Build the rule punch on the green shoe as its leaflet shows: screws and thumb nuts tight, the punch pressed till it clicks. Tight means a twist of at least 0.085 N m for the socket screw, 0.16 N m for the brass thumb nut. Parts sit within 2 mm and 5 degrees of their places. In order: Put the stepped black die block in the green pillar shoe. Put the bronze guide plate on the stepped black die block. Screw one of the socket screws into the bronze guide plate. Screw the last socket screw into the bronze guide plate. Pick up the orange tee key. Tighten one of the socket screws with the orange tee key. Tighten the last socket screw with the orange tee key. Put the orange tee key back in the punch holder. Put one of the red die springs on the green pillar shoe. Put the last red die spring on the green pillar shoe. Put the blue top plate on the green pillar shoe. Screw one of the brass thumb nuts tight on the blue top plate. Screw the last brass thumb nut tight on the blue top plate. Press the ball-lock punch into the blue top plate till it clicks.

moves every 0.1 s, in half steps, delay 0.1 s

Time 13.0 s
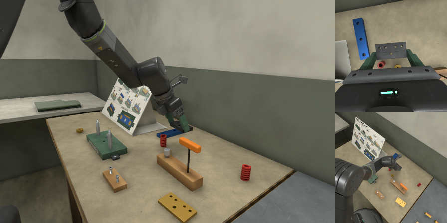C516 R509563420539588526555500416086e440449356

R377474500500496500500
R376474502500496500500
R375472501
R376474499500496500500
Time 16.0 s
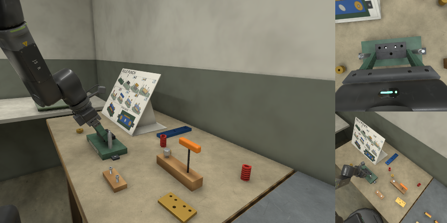C516 R441575421538588528559500420086e410444360

R499518497
R499510497
hold
R499498497500500500500
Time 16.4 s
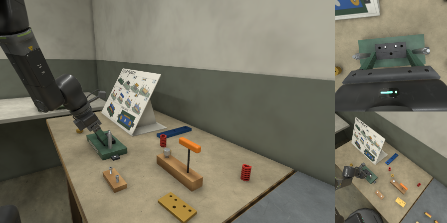C516 R441579420538588528559500419086e411447363

hold
R501500498500500500514
R501500498499500502504
hold
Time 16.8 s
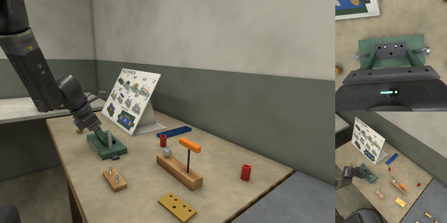C516 R441579420537588528559500419086e411447363

hold
R501496498
R501476498501500498500
R501452498
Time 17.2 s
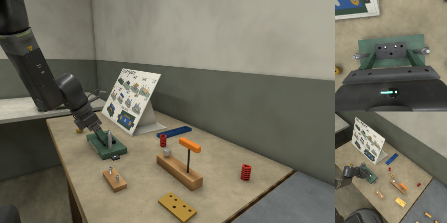C516 R441578420537589527559500420090e411447363

R499430497500500500500
R501418494499502502500
R511418483501506503500
R527430467502512508500
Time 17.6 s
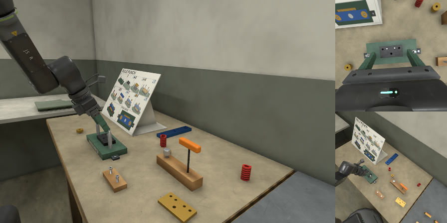C516 R441563420537589527558501419090e408440352

R548454444504522514500
R565480426505530516500
R574502413504536518500
R576512409505542521500
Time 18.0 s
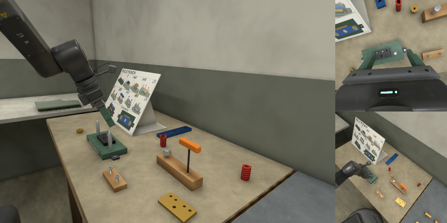C516 R452555407532592524543509410090e411433338

R577514407504548522500
R578516406503550524500
R578516406501554523500
R578516406501556523500
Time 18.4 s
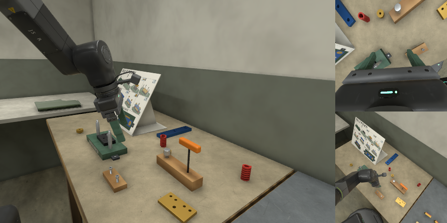C516 R469559388522596517507516402090e418432332

R578518406499556522500
R578518406496556520500
R578518406494554520500
R578518406493552517500
